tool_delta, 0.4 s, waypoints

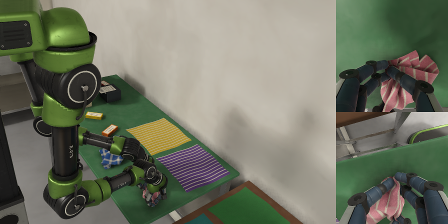R 31 1034 935, -4 100 6, -88 0 -48, 0, tips 0 -4 144, 12 13 144, -12 7 148. L -20 1034 1031, 3 100 -6, 88 0 48, 0, tips 0 1 144, 12 -15 144, -12 -9 147. Base. Camera 1071, 4 52 85, 100 -9 0

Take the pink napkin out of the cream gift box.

R500500500500500500538t500477501i500513502m500520498 L500500500500500500537t500527502i500489502m500481499 B500500500
